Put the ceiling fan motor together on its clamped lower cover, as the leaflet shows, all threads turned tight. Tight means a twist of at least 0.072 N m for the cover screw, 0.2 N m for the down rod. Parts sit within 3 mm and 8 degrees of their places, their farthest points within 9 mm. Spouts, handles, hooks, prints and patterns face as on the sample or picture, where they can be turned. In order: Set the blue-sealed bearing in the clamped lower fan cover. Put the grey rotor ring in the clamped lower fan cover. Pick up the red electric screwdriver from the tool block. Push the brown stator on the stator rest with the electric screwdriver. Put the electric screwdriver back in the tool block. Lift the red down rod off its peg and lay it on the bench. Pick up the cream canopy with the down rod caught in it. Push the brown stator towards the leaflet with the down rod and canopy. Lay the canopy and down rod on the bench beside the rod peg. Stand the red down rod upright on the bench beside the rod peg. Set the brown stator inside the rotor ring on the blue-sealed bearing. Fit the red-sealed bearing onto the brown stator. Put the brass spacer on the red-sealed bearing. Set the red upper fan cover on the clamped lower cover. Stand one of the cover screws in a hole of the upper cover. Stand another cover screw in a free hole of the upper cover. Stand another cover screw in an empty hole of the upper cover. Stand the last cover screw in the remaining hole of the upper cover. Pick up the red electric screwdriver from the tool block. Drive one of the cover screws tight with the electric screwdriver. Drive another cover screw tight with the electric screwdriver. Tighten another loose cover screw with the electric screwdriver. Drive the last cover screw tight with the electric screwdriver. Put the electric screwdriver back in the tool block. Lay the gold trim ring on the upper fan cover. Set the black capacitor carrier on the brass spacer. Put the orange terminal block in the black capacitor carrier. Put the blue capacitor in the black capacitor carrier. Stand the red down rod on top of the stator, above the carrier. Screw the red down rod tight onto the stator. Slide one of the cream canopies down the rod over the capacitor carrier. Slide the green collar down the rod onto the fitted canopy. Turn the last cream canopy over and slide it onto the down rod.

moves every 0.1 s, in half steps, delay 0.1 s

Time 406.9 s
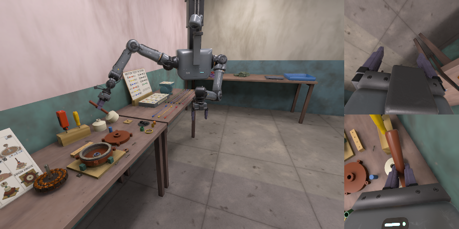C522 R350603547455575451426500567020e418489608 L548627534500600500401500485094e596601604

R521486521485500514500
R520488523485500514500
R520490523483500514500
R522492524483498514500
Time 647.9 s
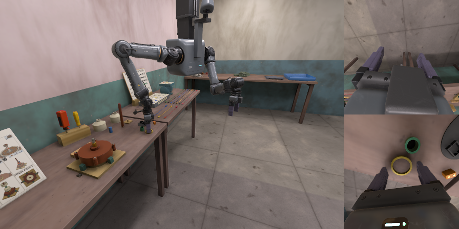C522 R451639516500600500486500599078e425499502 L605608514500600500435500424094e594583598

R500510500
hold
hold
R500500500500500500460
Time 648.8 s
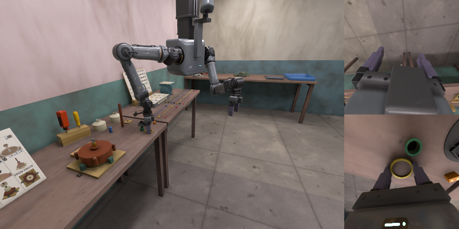C522 R451641516500600500486500599058e427501499 L605608514500600500435500424094e594583598

R500500500500500500490
R500500500500500500490
hold
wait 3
R500482500
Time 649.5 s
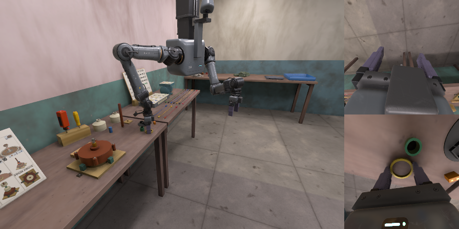C522 R451641516500600500486500599058e427501499 L605608514500600500435500424094e594583598

R497462497
R482446477500498500500
R468440456500496500500
R453446437500494500500e492436546
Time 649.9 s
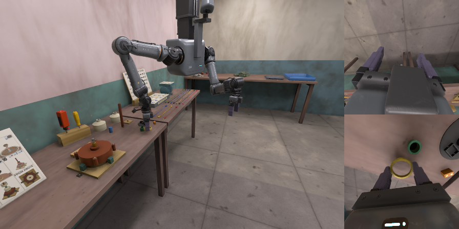C522 R448631511500600500485500599058e425488507 L605608514500600500435500424094e594583598

R444458425500494500500e495454536
R441464420500494500500e498466525
R440466418500494500500
R440466418500496500500
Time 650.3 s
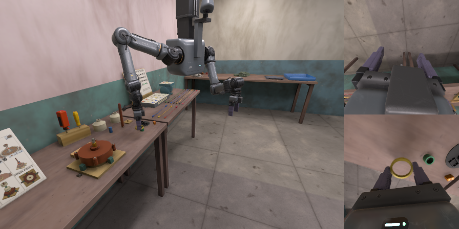C522 R435622494500600500480500598058e424480513 L605608514500600500435500424094e594583598

R439466420500496500500
R441466420500494500500
R442466419500494500500
R441466420499494502500
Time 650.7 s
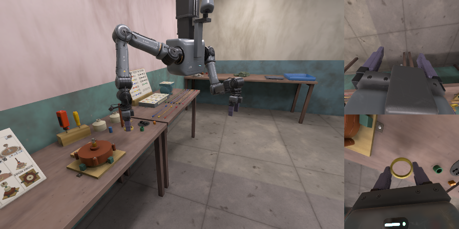C522 R422614476500600500476500597058e426477512 L605608514500600500435500424094e594583598

R441466420499494502500
R442466419
R442466419500496500500
R441466420500494500500
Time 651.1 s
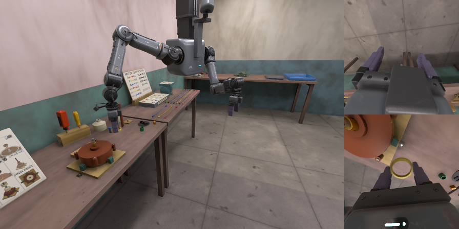C522 R409606458500600500473500596058e428480507 L605608514500600500435500424094e594583598

R439464420499494502500
R439466420499494502500
R443472421498494499500
R452496434498496499500
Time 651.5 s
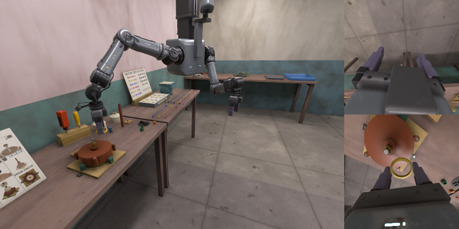C522 R396599441500600500468500595058e431487498 L605608514500600500435500424094e594583598

R461524450499496502500
R479546472499496502500
R492556491
R499552497
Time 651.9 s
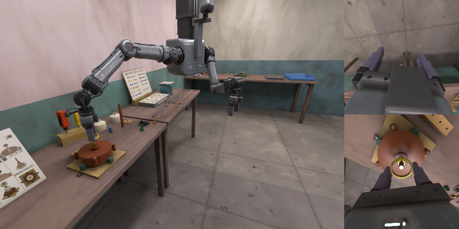C522 R390607434500600500466500594058e434501492 L605608514500600500435500424094e594583598

R500544500
R500528500
R500514500
R498504499
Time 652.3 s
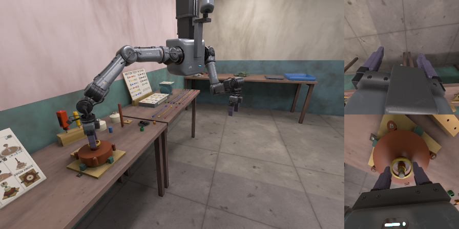C522 R390614434500600500466500594058e434506491 L605608514500600500435500424094e594583598

hold
R500500500
hold
hold
R500500500
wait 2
R501502498
R503504499
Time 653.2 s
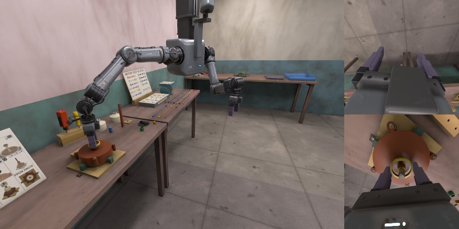C522 R390615434500600500466500594058e434506491 L605608514500600500435500424094e594583598

R502506501
R500510500
R500512500
R502514501
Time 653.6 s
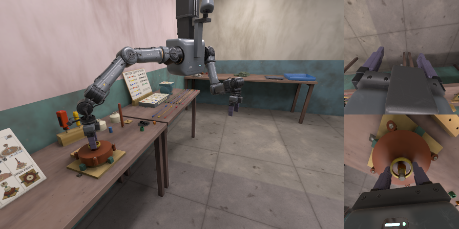C522 R391617434500600500466500594058e434508490 L605608514500600500435500424094e594583598

R500512500
R500514500
hold
hold
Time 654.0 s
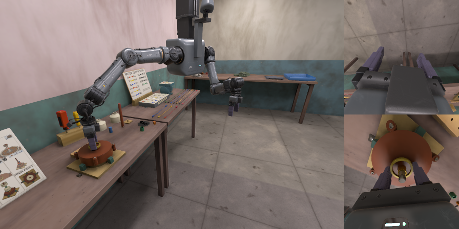C522 R390617434500600500466500594058e435509490 L605608513500600500435500424094e594583598

hold
R502514501
R502518501
R502522501
R504524501
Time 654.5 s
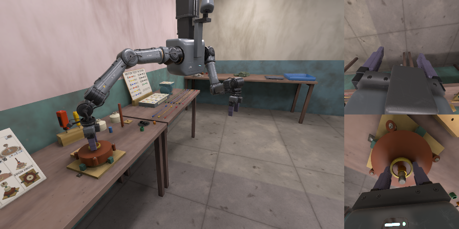C522 R390619434500600500466500594058e435510490 L605608513500600500435500424094e594583598

R504524501
R502522501500500500500
hold
hold
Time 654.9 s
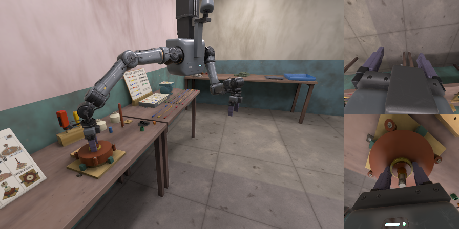C522 R390620434501600500466500594058e435512490 L605608513500600500435500424094e594583598

hold
R502508501
R500502500500500500514
R500500500
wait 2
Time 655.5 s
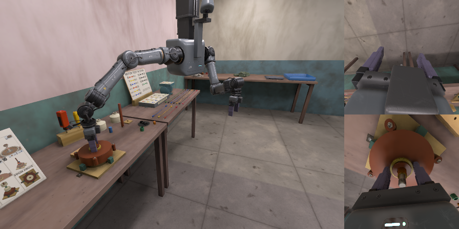C522 R390620434501600500466500594072e435512490 L605608514500600500435500424094e594583598

R500496500
R500482500500498500500
R498464499500494500500
R498440499499482502500
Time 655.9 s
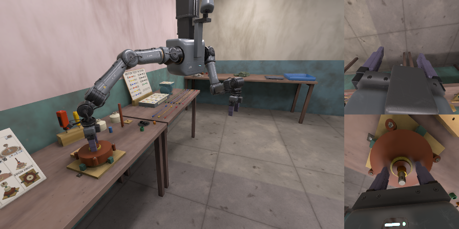C522 R390616434500600500464500593072e435509490 L605608514500600500435500424094e594583598

R503426505500470500468
R509436526500464500500
R519460552500462500500
R527490574500462500500e485428541
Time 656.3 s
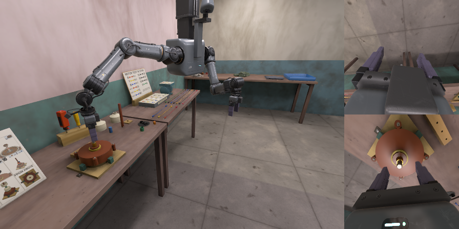C522 R392603439500600500441500581071e432491495 L605608513500600500435500424094e594583598

R531510581501462498500e486448538
R531520581503464499500
R530520579500464500500
R531520579500462500500
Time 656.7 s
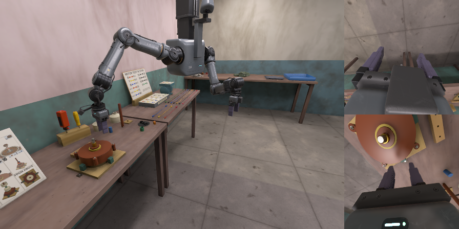C522 R399606457500600500421500561040e431480503 L605608514500600500435500424094e594583598

R531520581501462498500
R529520581501464498500
R529520581500464500500
R529520581500462500500
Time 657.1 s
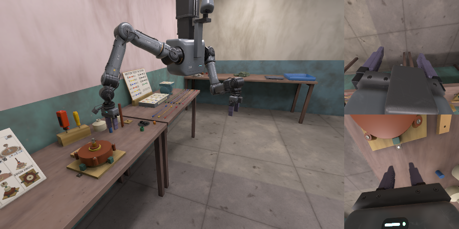C522 R406611475500600500407500536040e431475506 L605608514500600500435500424094e594583598

R529518581500462500500
R530518579502464501500
R531520579503464499500
R531520579501462498500e497502501
